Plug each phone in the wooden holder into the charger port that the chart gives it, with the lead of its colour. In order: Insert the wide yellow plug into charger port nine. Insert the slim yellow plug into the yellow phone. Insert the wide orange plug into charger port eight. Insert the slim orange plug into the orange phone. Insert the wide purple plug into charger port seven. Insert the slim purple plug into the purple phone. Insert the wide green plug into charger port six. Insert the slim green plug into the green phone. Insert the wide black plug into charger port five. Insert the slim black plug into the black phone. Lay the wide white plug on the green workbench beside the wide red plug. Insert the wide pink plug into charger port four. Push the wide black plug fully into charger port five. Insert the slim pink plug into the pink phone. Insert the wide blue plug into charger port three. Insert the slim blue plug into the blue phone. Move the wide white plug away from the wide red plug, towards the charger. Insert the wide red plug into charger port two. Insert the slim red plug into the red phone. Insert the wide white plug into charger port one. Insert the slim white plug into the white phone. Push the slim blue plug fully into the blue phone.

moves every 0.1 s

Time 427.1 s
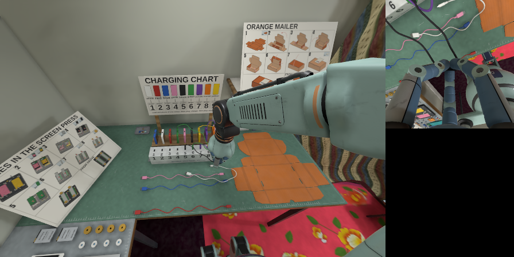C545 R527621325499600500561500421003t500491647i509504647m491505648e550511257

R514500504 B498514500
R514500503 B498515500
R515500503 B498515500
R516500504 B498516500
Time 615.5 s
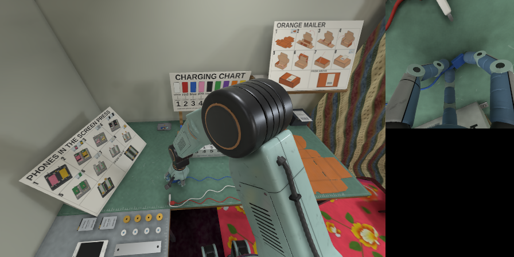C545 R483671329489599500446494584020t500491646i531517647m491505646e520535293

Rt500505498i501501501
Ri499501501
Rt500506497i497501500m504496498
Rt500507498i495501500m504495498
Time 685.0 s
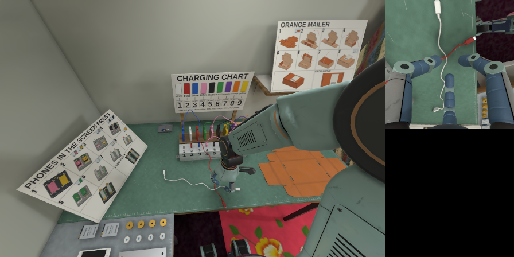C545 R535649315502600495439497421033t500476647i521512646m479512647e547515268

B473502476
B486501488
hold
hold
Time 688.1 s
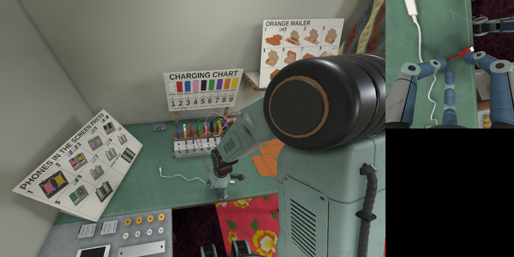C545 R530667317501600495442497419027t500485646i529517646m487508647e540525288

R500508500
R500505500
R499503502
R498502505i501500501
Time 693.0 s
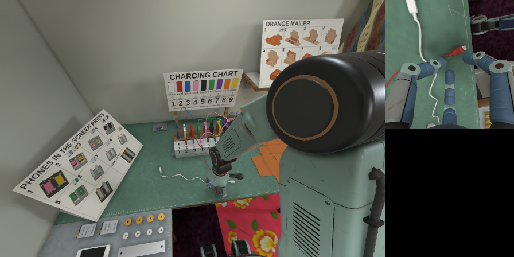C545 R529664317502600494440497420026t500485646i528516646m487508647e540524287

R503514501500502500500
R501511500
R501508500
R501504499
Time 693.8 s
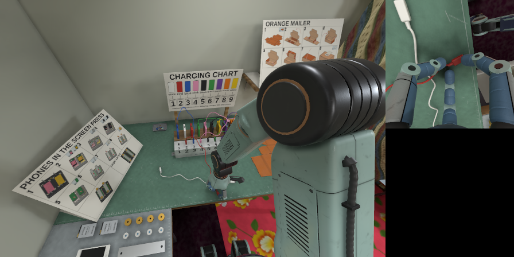C545 R531670316502600494437496422024t500485646i525515644m487508647e540527290

hold
Ri502501501
hold
hold
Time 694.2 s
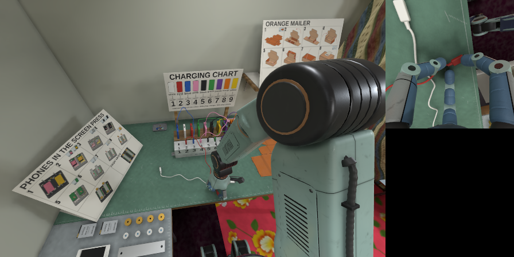C545 R531670316502600493437496422023t500485646i525514644m487508647e540527291

R501502499
R501502498
R501502498
Ri502501501
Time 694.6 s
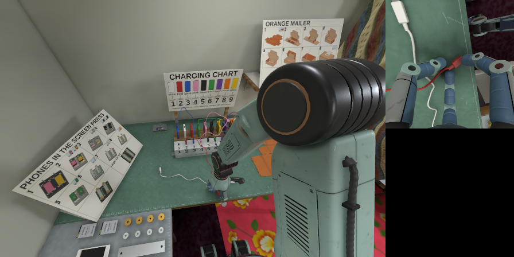C545 R531670316502600494437496422024t500485646i526515645m487508647e540527291

hold
hold
Rt500501500i503501502m501499500
R500501499t500504500i499499502m505497500
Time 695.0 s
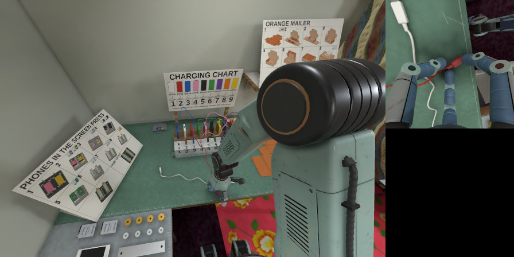C545 R531671316502600494437496422024t500485646i526515645m487508647e540527291

R501501498t500504500
R501501497t500504500m505498500
R501501496t500504500i497498501m505497500
R501501496t500505500i497498501m505497500
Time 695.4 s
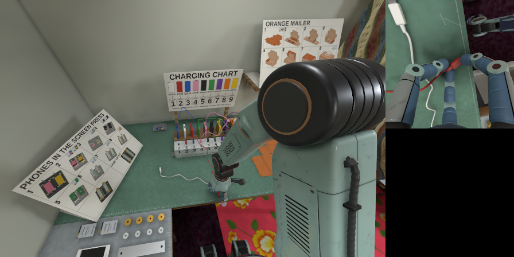C545 R531671314502600494437497422016t500489647i524514646m491504647e540526290

R502501497t500505500m501500500
R502501497t500500499i496498501m501501499
R501500497t500499499
R500498498i496497500
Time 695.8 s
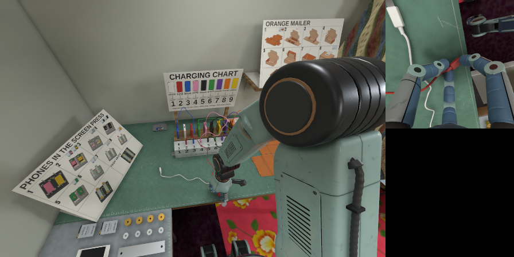C545 R532670313502600494437497422015t500490647i522513647m491504647e540526289

R500496499t500502499i498498499m504499498
R500493499t500506498i493496497m509496496
R501490499t500507497i493496496m509496495
R500487500t500506497i492495496m509496495
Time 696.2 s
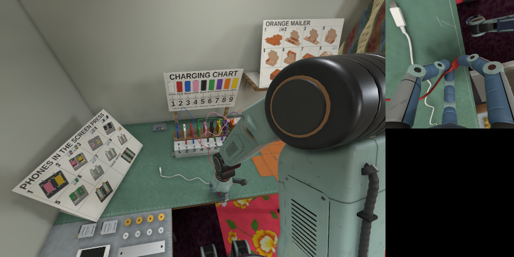C545 R532668313502600494437497422010t500491646i521512647m494503646e541524286

R500486500t500506497i492495496m509495495
R500491500t500507497i494497498m509494495
R500496500t500507496i494497497m510494494
Rt500506497i496498498m508494495
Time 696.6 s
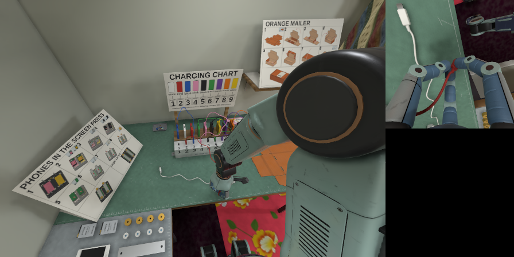C545 R532663313502600494437497422004t500493646i515509644m495504646e542521283

Ri496497498
hold
hold
R500498500t500508496i493496497m511493493
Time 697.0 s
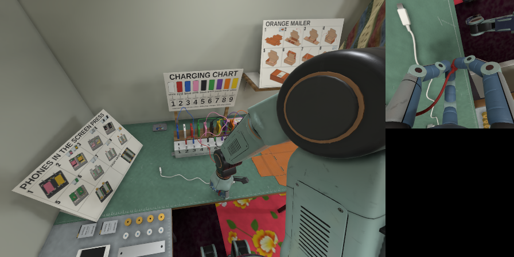C545 R532663313502600494437497422004t500493646i515508644m495504646e542521283

R499493501500501500500t500512493i487493493m516490488
R495486504500508499500t500513493m517489488
R490480508501517497500t500514492i486492492m518488487
R483474513502532496500i486492492m518488486
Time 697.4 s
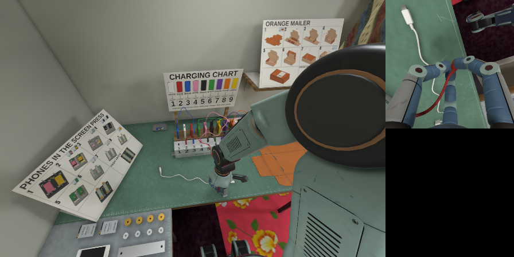C545 R530658315503600494428499430002t500494645i514508644m496504646e542519279

R478470516502546494500t500515491i485492491m519487485
R474471519503552494500i484491490m520487484
R472474520504552494500t500516490i483491490m521486483
R471476520505552494500t500517489i482490489m522486482
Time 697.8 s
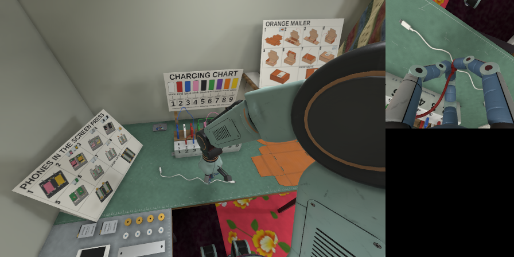C545 R519645323509599495400509497002t500494645i514508644m496504645e540518275

R471476520506552493500t500518489i481490488m523485481
R471476520507553494500t500518488i480489487m523485480
R472477520508550495500t500519488m524484479
R473477519506539496500t500520487i479488486m525484478
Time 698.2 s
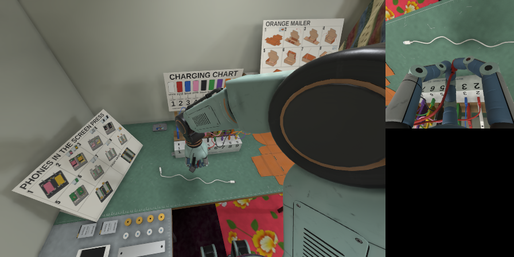C545 R509636331515599496422514561001t500495645i514508644m496504645e535520277

R477481516504524497500t500520486i478488485m526483477
R482485513502511499500t500521486i477487484m526483476
R487489509501504500500t500519487i478488486m525483478
R493494505t500516490i483491490m521486483
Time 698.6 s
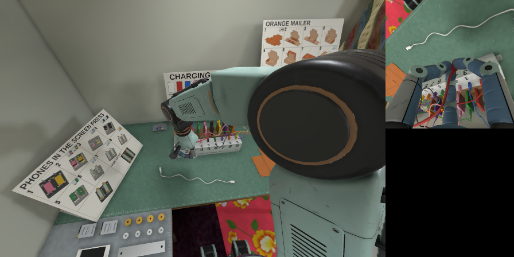C545 R499627338517598496446513583001t500495645i514508644m497504645e532522279

hold
R500500500
Ri483490489
hold
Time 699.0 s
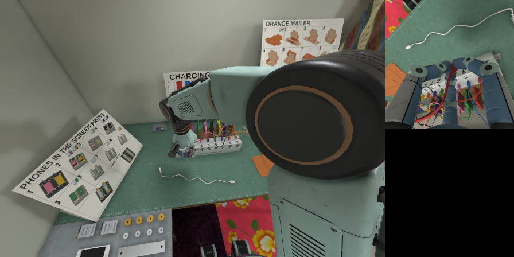C545 R498627338517598496446513583002t500495645i514508644m496504645e531522280

B505500500
B517500500
B529500500
B531500499
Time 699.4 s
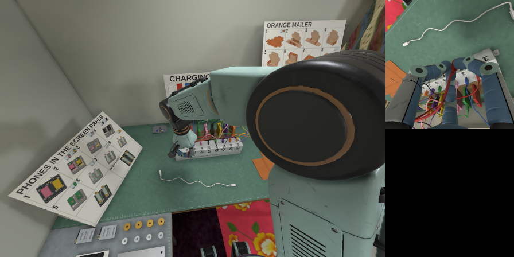C545 R498627338517598496446513583002t500495645i514507644m496504645e531522280

B521500499
hold
hold
hold
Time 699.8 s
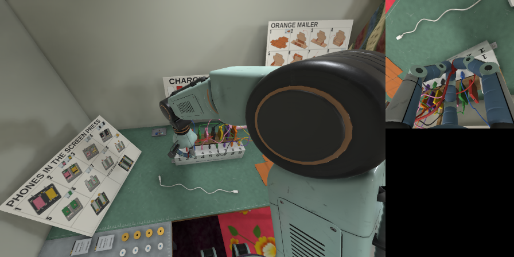C545 R498627338517598496446513583002t500495645i514507644m496504645e531522280

hold
hold
hold
hold
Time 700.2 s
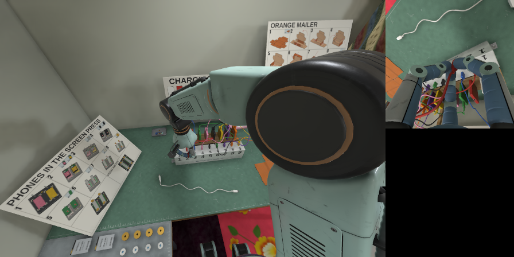C545 R498627338517598496446513583002t500495645i514507644m496504645e531522280

hold
hold
R500499513
R500498527
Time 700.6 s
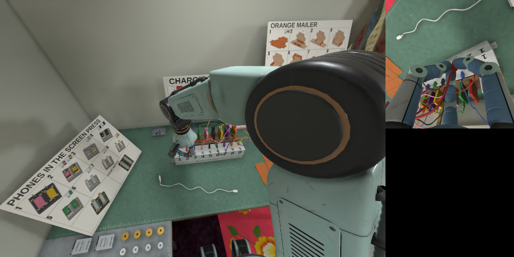C545 R498627338517598496446513583002t500495645i514507644m496504645e531522281

R500499542499501499500
R500499551
R501500554500501499500t500517489i481490488m523485481
R502500554500501499500t500520487i478488485m525483478
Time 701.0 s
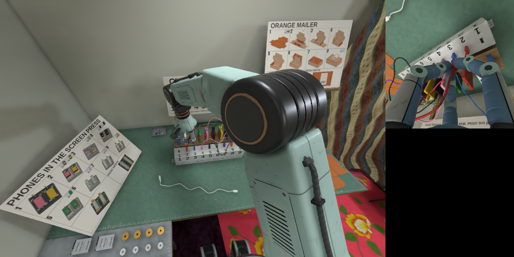C545 R498626357518598494447515584002t500495645i514507644m496504645e527533294

R503502550500501499500t500522485i475487482m528482474
R503505544t500523484i474486481m529481472
R505509536
R507511528
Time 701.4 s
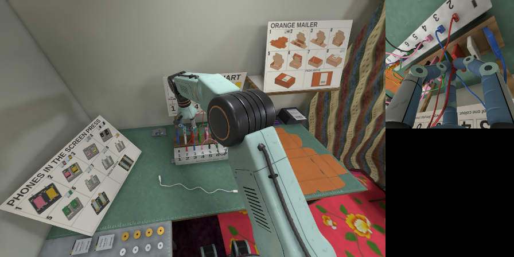C545 R500628380519598493448516584001t500495645i514507644m497504645e524548307

R508512519
R506511511t500521485i477487483m527482475
R504507505t500516490i482490489m521485483
hold
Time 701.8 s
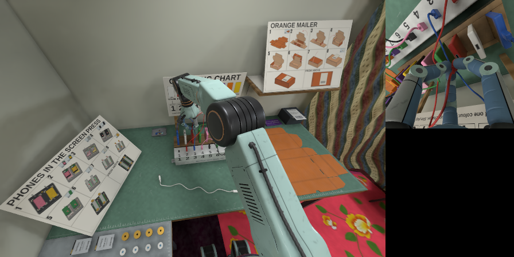C545 R503632386519598494448516584001t500495645i514507644m497504645e524553311

hold
Ri482490489
R499500500500501500500m522485482
R499504500501507500500
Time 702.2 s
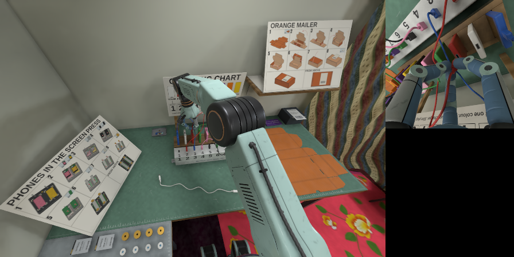C545 R503632386519598494449515585001t500495645i514507644m496504646e524553311

R499507499503513501500
R500507499502510501500
R500505499
R499504500
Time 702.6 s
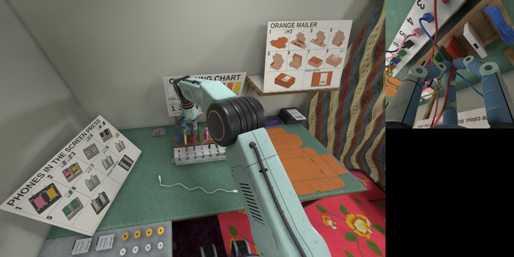C545 R502635385517598494460513591001t500495645i514507644m496504646e524553311

R499503500
R500503500
R500503500t500518489i481489488m523485481
Rt500520487i478488485m526483477
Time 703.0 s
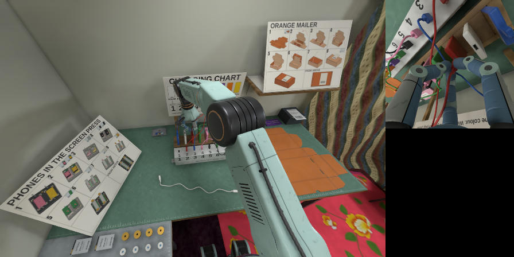C545 R502636385517598494460513591001t500495645i514507644m496504646e524554312

Rt500523485i475486482m528482474
Rt500524483i474486480m529481472
hold
hold
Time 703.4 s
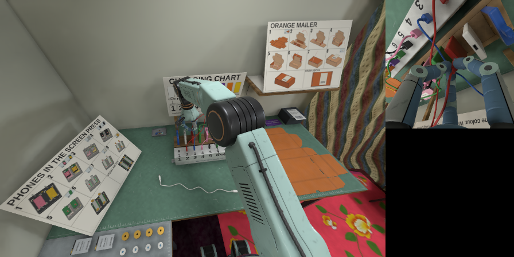C545 R502636385517598494460513591001t500495645i514507644m497504645e524554312

R500503501500497500500
R500505501500494500500
R500505500500494499500
R499505500500496498500i474486481
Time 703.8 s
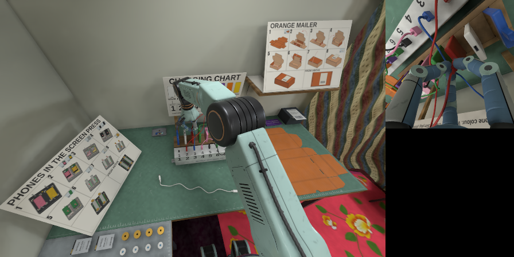C545 R502636386518598495454512588001t500495645i513507643m497504645e524553311

R500506500500502499500
R501507500499508501500
R501506500499511501500
R500506500500510500500
